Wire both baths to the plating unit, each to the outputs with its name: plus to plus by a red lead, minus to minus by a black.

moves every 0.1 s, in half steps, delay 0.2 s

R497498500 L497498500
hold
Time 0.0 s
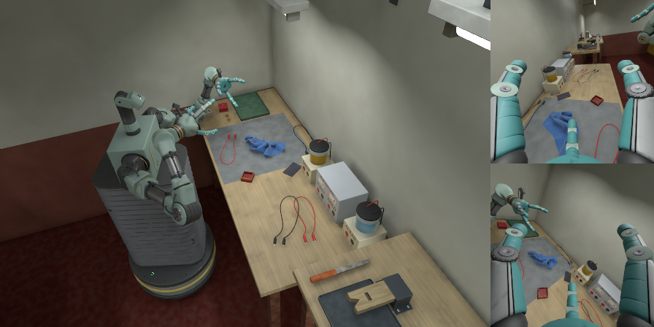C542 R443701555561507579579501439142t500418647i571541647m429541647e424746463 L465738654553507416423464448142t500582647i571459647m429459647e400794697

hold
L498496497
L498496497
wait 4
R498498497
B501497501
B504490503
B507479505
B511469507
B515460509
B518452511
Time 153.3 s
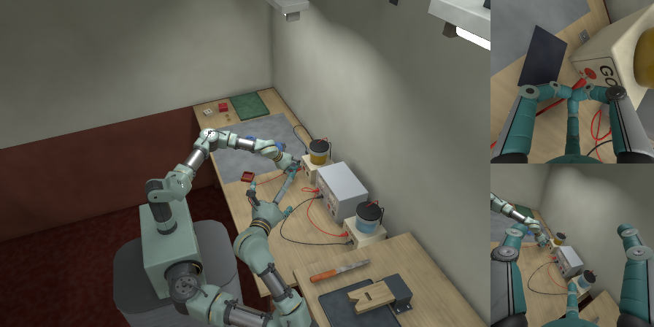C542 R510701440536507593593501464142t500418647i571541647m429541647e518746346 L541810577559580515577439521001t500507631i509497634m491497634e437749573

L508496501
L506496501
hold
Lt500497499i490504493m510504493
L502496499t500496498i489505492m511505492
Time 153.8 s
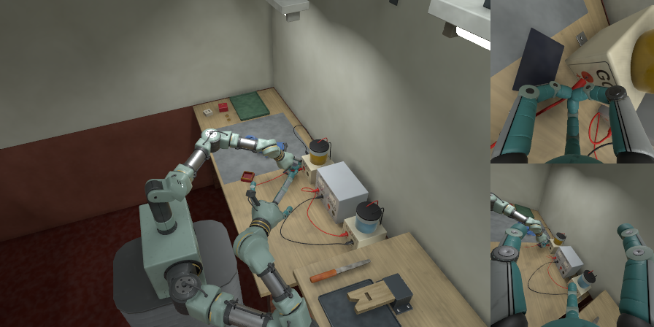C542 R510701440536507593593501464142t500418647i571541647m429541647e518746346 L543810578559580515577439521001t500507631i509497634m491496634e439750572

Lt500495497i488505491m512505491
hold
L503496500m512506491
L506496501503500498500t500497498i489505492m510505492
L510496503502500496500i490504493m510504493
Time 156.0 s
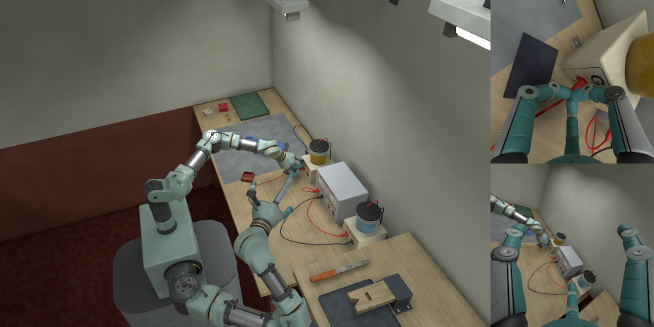C542 R510701440536507593593501464142t500418647i571541647m429541647e518746346 L545810579562577516574436520001t500505631i509495634m491495634e439751572

hold
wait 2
Lt500499499i492503494m508503494
Lt500505500i499499496m502499496
Lt500511501i506495498m494495498
Lt500513502i509493499m492494499
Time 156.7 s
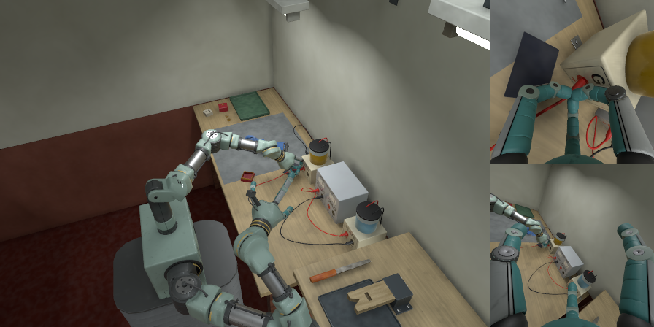C542 R510701440536507593593501464142t500418647i571541647m429541647e518746346 L545810579562577517574436520001t500507631i509497634m491496634e439751572

Li509493500m491494500
Lm495497501
L499496498i502499500
hold
hold
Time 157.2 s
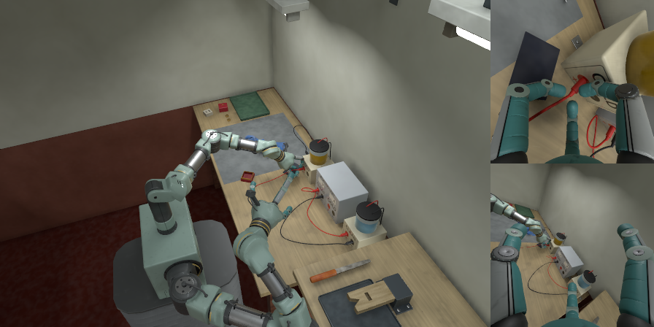C542 R510701440536507593593501464142t500418647i571541647m429541647e518746346 L544810579562577517574436520024t500520633i518490632m483490633e439751572

hold
L499494498
L499492498
L495486497t500501500
L491478495
L482470494
L475462491
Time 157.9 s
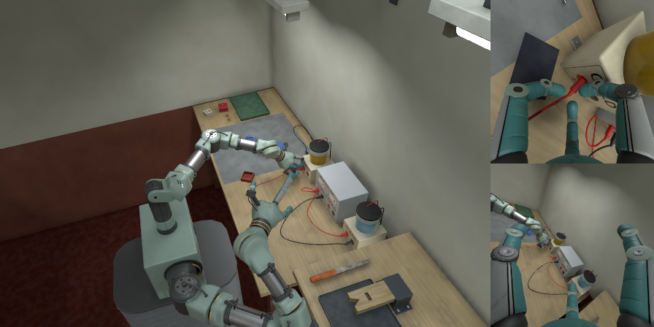C542 R510701440536507593593501464142t500418647i571541647m429541647e518746346 L544809578562577517574436520024t500520633i518490632m483490633e438750572

L473458491
L473460491
L478466492
L485476494
L489484496
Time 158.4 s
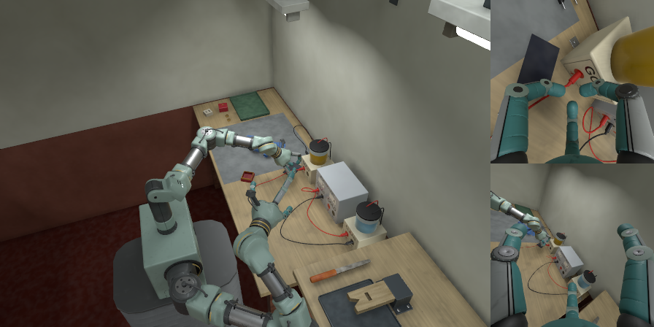C542 R510701440536507593593501464142t500418647i571541647m429541647e518746346 L539802577562577517574436520024t500520633i518490632m483490633e433747574

L495490497
hold
hold
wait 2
L488482494
L477466493
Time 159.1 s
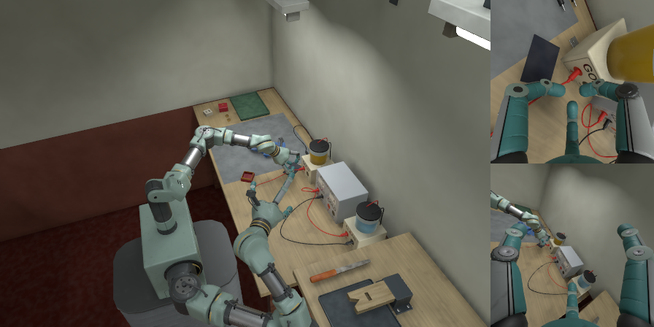C542 R510701440536507593593501464142t500418647i571541647m429541647e518746346 L538800577562577517574436520024t500520633i518490632m483490633e432746574

L462442487
L450426486
L444416480e455464507
L442416482
L451428483
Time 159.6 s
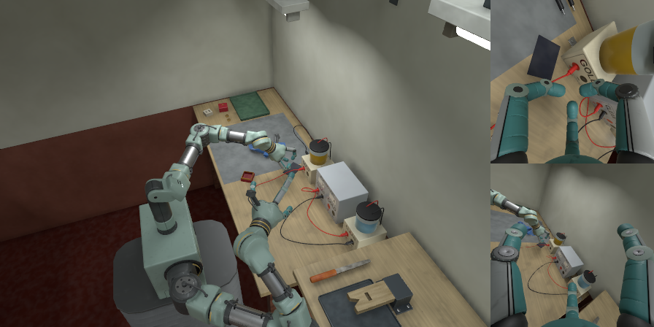C542 R510701440536507593593501464142t500418647i571541647m429541647e518746346 L531789575562577517574436520024t500520633i518490632m483490633e425742576

L462442487
L475464491
hold
hold
hold
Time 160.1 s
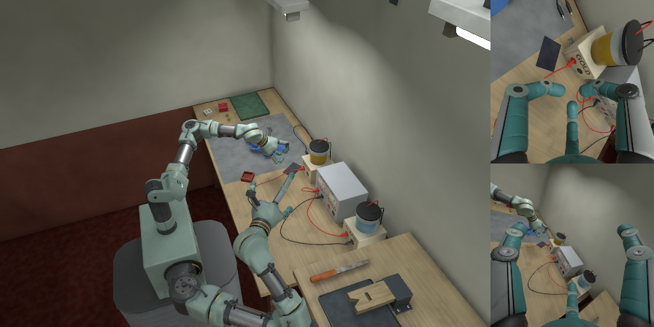C542 R510701440536507593593501464142t500418647i571541647m429541647e518746346 L524779572562577517574436520024t500520633i518490632m483490633e419738577

hold
hold
L499496498
L499494498
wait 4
B500494500
B500484500
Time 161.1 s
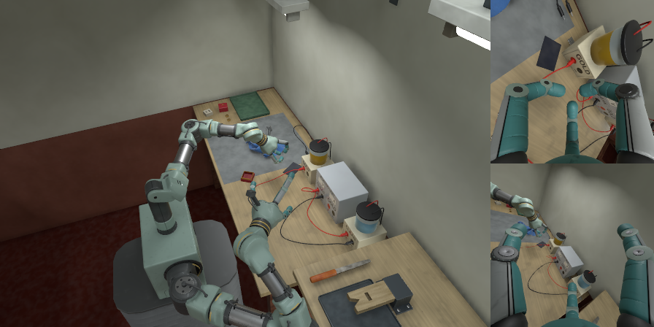C542 R510701440536507593593501464142t500418647i571541647m429541647e518746346 L524779572562577517574436520024t500520633i518490632m483490633e418738577

B501471501
B501460501
B501451501
B501444501
B502439502
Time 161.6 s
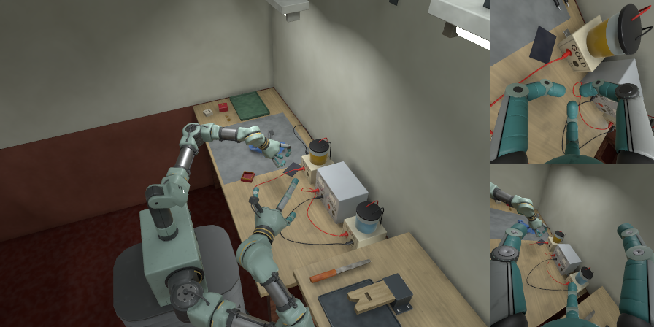C542 R514701427536507593593501464142t500418647i571541647m429541647e523747330 L528779560562577517574436520024t500520633i518490632m483490633e424738561

B502436502
B502434501
B501435501
B501439501
B502445501
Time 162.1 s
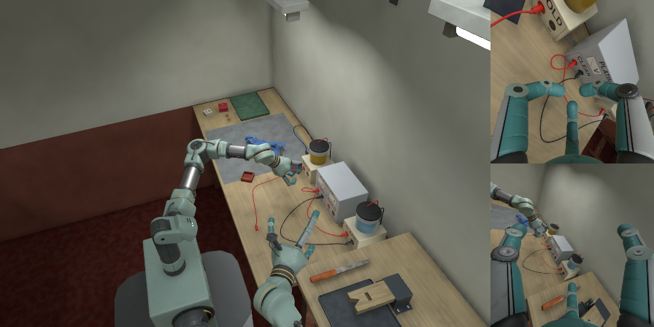C542 R525701396535507593594501465142t500418647i571541647m429541647e534746298 L538779528562577517574436521024t500520633i518490632m483490633e433738528

L497498502 B502453501
B501462501
B500473501
B500484501
hold
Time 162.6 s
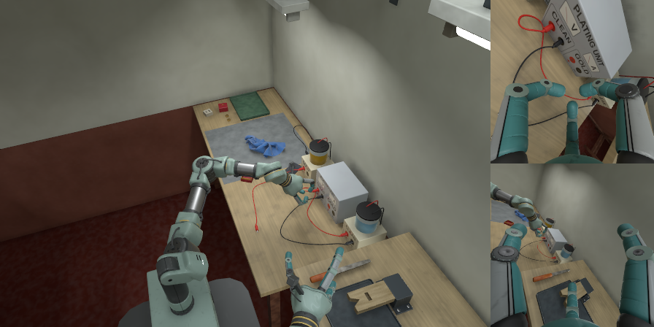C542 R534701370535507593594501465142t500418647i571541647m429541647e542746277 L546778503562577518574436521024t500520633i518490632m483490633e440738505

hold
hold
hold
hold
hold
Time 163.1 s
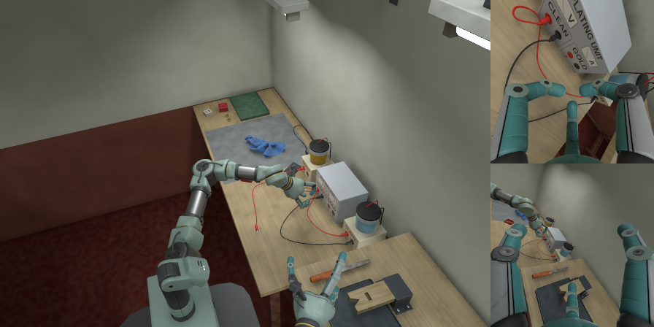C542 R533701370535507594594501465142t500418647i571541647m429541647e543746275 L546779502562577517574436521024t500520633i518490632m483490633e440738504

hold
hold
hold
L487500500500510500500
L473504501500522500500
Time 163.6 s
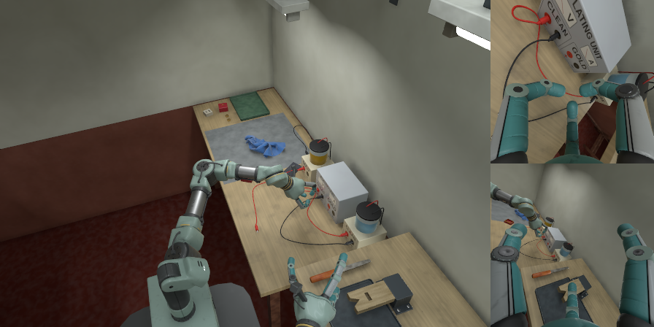C542 R534701369535507593594501465142t500418647i571541647m429541647e543746275 L546779501562577517574436521024t500520633i518490632m483490633e441738504

L457508503500536503500
L444514506500548503500
L432516508499558506500
L425520508499566506500
L422520508502570506500
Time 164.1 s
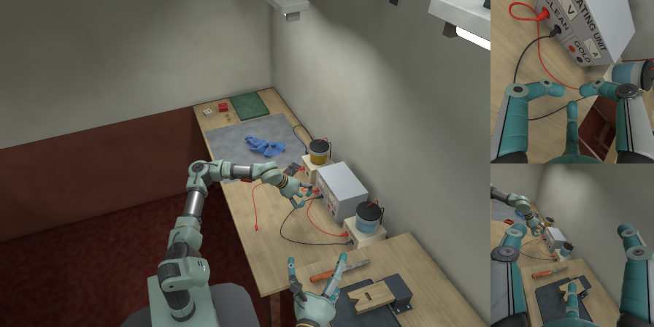C542 R534701369535507594594501465142t500418647i571541647m429541647e543746275 L539781502563578504578437505024t500520633i518490632m483490633e431742506

L421522506502574506500
L421520506502574503500
L421520506502574503500
L421520506502574503500
L421520506504574505500
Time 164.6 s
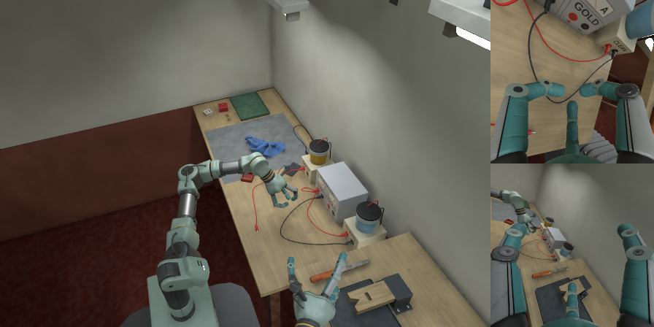C542 R534701369535507594594501465142t500418647i571541647m429541647e543746275 L523786503554580475573441467024t500520633i518490632m483490633e422746506

L421520503504574505500
L421524503505574503500
L417536504505574503500
L415550506505572503500
L418564506504564502500
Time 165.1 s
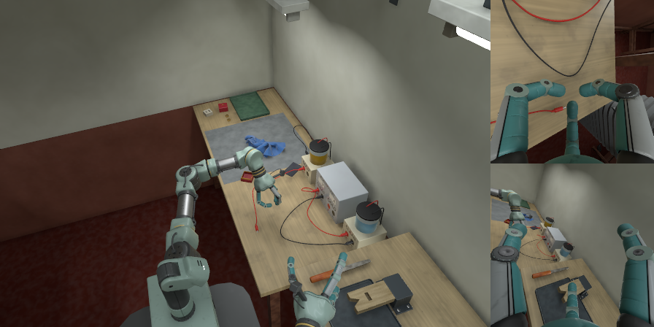C542 R534701369535507594594501465142t500418647i571541647m429541647e543746275 L507791503533583454548444433024t500520633i518490632m483490633e421747506

L427570504504552502500
L437566501503540500500
L450556501503530500500
L463542498503522500500
L474528500503516500500
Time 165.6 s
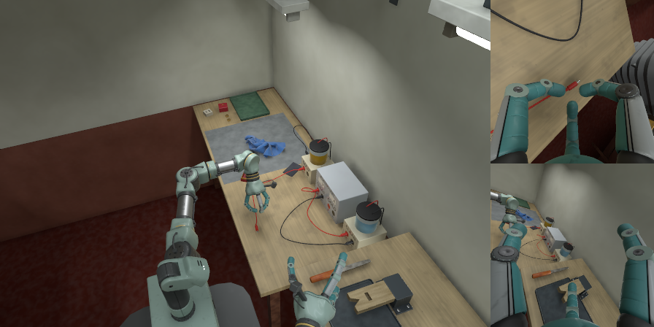C542 R534701369535507594594501465142t500418647i571541647m429541647e543746275 L491805505512584448519446418024t500520633i518490632m483490633e419750506

L484516500
L492506499
hold
hold
hold
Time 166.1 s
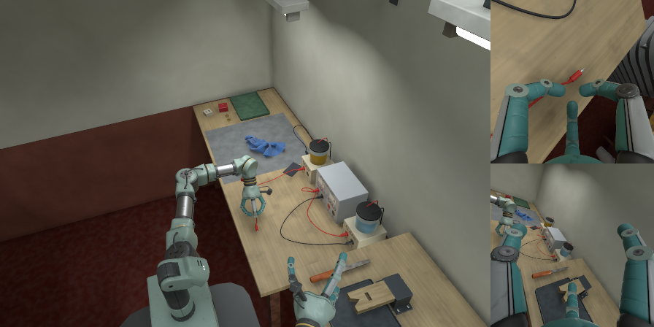C542 R534701369535507593594501465142t500418647i571541647m429541647e543746275 L487810505508585448512447416024t500520633i518490632m483490633e419751506

L503512485e507496499
L505528473500502500500
L506540462
L506542462
L504536469
L502526480t500496500i497502500m504502500
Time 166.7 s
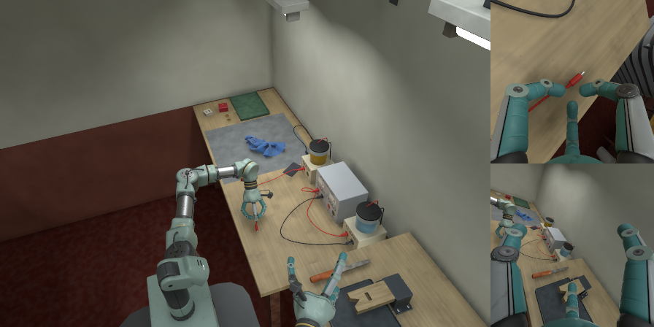C542 R534701369535507594594501465142t500418647i571541647m429541647e543746275 L487815501507585448511447416024t500520633i518490632m483490633e419751506

L500516490t500495500i496502500m505503500
L499508496t500495500i496502500
L498504497t500496500i496502500m505503499
Lt500496500i496502500m505503499
Lt500496500i496502500m505503500
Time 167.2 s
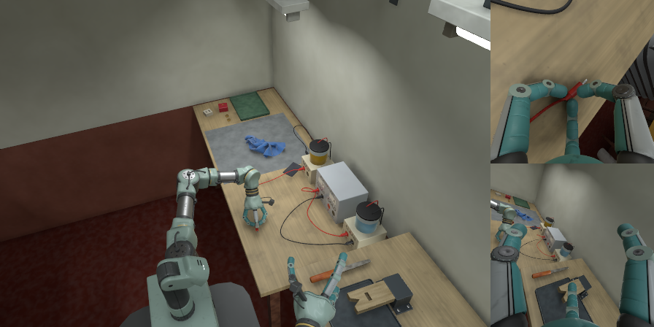C542 R534701369535507593594501465142t500418647i571541647m429541647e543746275 L488820498507585447511447416015t500516633i514492632m487493633e419752506

Lt500501500i496502500m501500500
Li496502500m499500499
Lt500499499i498501498m503502497
Lt500495498i497502497m506503497
Lt500495498m506503497
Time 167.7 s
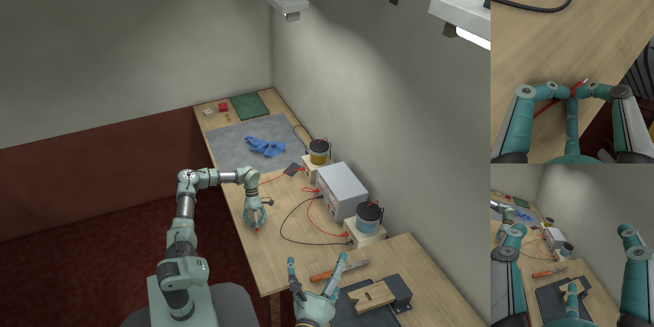C542 R534701369535507594594501465142t500418647i571541647m429541647e543746275 L488820498507585447511447416009t500514632i509495633m489494633e419752506

hold
Li495502496m506503496
Li494503495m506504495
Li493503495m507504495
hold
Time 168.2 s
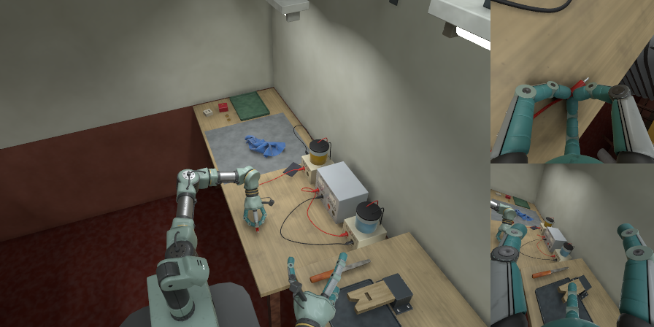C542 R534701369535507594594501465142t500418647i571541647m429541647e543746275 L488820498507585447511447416006t500510630i510495633m491495633e419752506

hold
L499492498
L499484498
L499470498
L499456498t500497499
L500438497
L503424498500496500500t500498500
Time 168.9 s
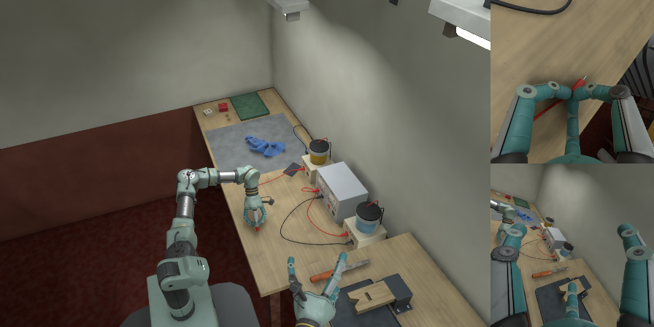C542 R534701369535507594594501465142t500418647i571541647m429541647e543746275 L488818498507585448511447416003t500509630i510496632m491497632e419752506

L517418499498482501500i493502496m507503495
L534420501497464500500
L554438504496446498500t500498500m508503495
L565462505496432498500
L571480506495426497500i492503495
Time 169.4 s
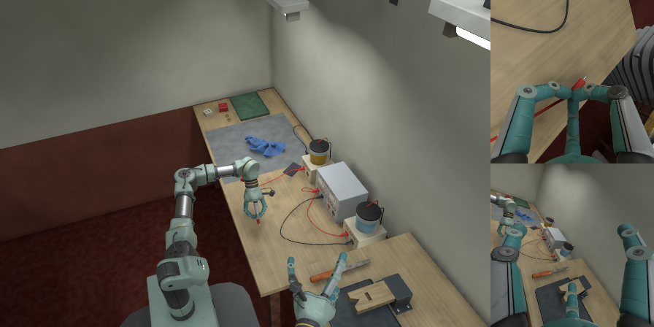C542 R534701369535507594594501465142t500418647i571541647m429541647e543746275 L492803499513584448521446418002t500508630i509496632m491497632e417750506

L573490506495422497500t500498499m509504494
L575494505495420497500t500497499i491504494m510504493
L575494505496420495500i490504493
L576494503496420495500
L576494503497420492500t500496498m511505492
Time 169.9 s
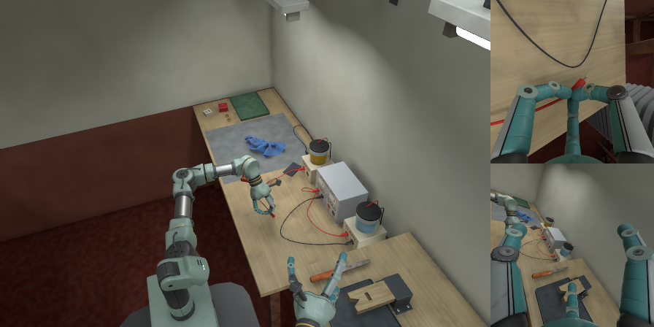C542 R534701369535507593594501465142t500418647i571541647m429541647e543746275 L507800501539583460558444441002t500507630i510496632m492497633e416750506

Re500504503 L576494503497420492500e524490501
L576494503497420492500
L578494502498420494500
L581496503499420493500
L591506505499422493500
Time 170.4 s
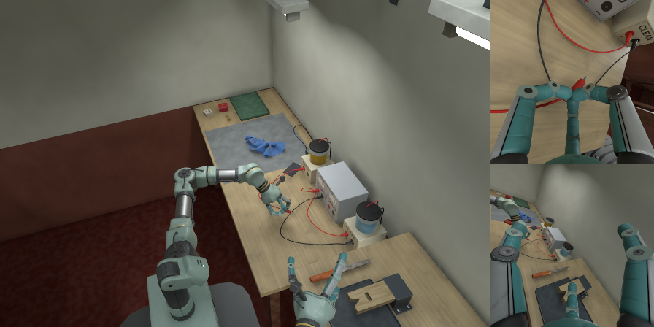C542 R534701369535507594594501465142t500418647i571541647m429541647e543746275 L524800503558580487578441482001t500507630i509496633m492497633e420749506

L599518509499428493500e607484494
L597536513501446494500
L588546518502466496500
L572544517
L558534515
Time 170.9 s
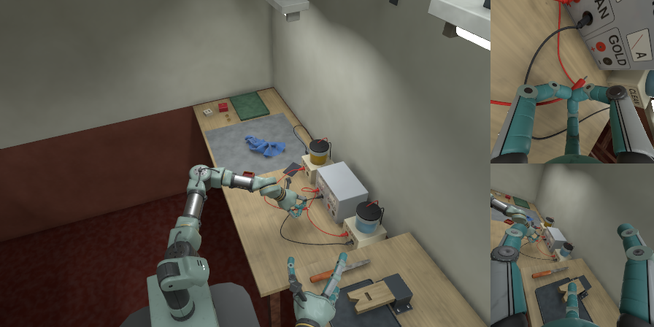C542 R534701369535507593594501465142t500418647i571541647m429541647e543747275 L543804506560578516576438520001t500507630i509496633m492497633e440747505

L544518511
L533506510
L523500507
L515498503
hold
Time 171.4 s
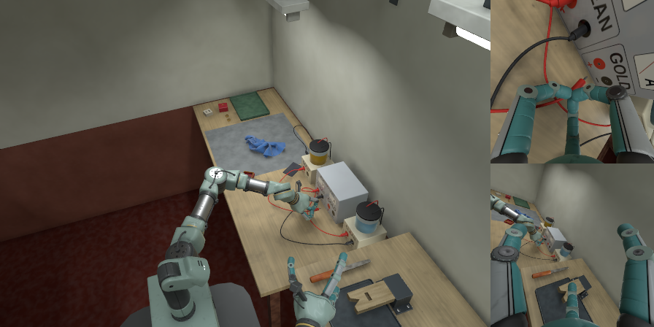C542 R534701369535507594594501465142t500418647i571541647m429541647e543746275 L554810510560578519574437523001t500507630i509496633m492497633e450749503

hold
hold
hold
L507498499501500494500
L514498502501498492500
L520500502503498490500
